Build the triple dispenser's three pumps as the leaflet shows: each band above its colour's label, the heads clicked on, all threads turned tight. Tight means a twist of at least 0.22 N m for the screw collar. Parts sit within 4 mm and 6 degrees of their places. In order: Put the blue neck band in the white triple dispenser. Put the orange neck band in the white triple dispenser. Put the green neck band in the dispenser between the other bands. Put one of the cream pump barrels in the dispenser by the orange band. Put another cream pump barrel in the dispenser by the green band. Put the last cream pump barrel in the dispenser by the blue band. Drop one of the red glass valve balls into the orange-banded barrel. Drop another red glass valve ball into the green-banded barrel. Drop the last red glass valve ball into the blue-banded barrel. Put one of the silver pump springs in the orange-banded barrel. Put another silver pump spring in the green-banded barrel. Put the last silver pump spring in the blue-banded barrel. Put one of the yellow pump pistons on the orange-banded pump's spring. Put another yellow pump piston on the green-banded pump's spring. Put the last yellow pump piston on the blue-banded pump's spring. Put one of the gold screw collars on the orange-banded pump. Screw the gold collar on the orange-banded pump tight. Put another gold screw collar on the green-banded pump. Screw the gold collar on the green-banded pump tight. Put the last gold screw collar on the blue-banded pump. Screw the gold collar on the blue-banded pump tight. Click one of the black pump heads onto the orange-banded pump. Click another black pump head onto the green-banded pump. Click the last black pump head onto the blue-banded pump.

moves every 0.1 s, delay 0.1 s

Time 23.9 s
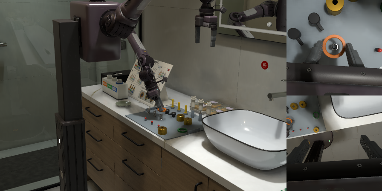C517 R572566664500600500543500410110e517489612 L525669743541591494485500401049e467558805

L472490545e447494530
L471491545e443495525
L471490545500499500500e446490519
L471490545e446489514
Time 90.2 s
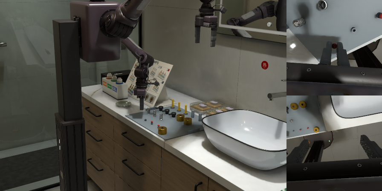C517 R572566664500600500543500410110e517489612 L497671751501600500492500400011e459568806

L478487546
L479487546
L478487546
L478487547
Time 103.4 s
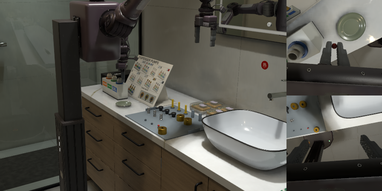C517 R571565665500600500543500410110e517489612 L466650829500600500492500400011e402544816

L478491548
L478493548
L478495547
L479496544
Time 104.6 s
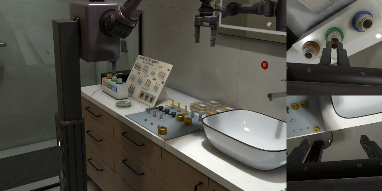C517 R571565665500600500543500410110e517489612 L451647865500600500492500400011e404544817

L500499498
hold
hold
hold
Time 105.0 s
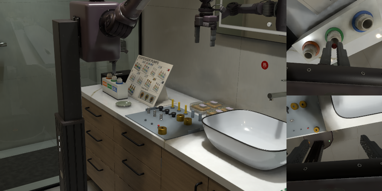C517 R571565665500600500543500410110e517489612 L451647865500600500492500400011e404544817

L499503498
L499508498
L500510498
L500508498
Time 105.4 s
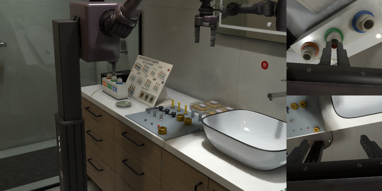C517 R571565665500600500543500410110e517489612 L451650865500600500492500400011e406545817

hold
hold
hold
hold
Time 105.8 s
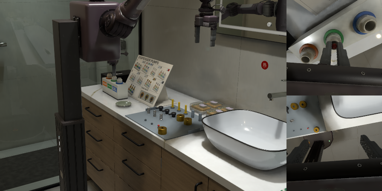C517 R571565665500600500543500410110e517489612 L451651864500600500492500400011e406545817

L500499499
L500499499
hold
hold
L499498498
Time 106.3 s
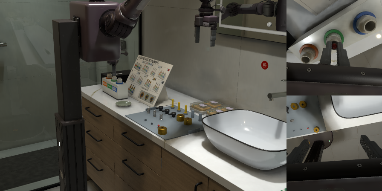C517 R572565665500600500543500410110e517489612 L451651865500600500492500400011e406545817

hold
L500498499500499500513
hold
hold
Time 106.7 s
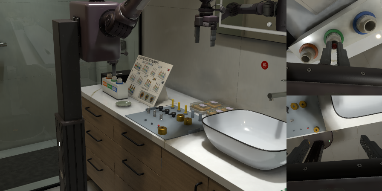C517 R571565665500600500543500410110e517489612 L451651865500600500493500400011e406545817

hold
hold
L499499498
L499497498
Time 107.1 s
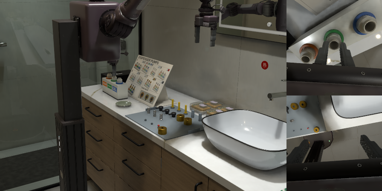C517 R571565665500600500543500410110e517489612 L451651865500600500493500400024e406545817

L500489497
L502482494500501500506
L506484484
L511492472
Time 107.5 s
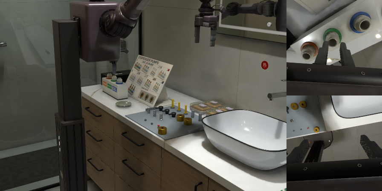C517 R571565665500600500543500410110e517489612 L452646861500600500492500400025e403544816

L517499461
L520503453
L522505451
L522505451
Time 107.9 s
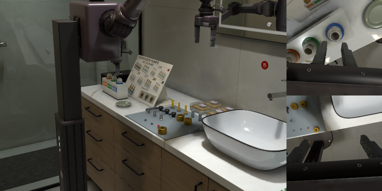C517 R571565665500600500543500410110e517489612 L459646845500600500492500400030e400543816

L521505451
L521506450
L521506451
L522505451e523502507
